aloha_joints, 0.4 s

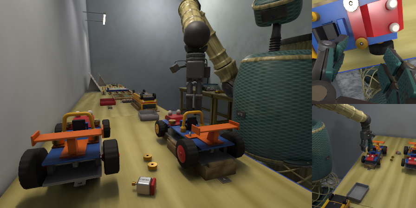R joints 148 8 57 115 -37 -58 98, 506 136 139, 1 0 -100, -41 -91 0, 62. Torso joints 402. Camera 758 681 246, -21 -96 -18, -98 21 0
[2.579, 0.137, 1.003, 2.012, -0.654, -1.014, 1.704, 0.55, 0.402]

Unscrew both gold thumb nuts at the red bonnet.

[2.643, 0.059, 0.895, 1.960, -0.522, -0.962, 2.049, 0.73, 0.403]
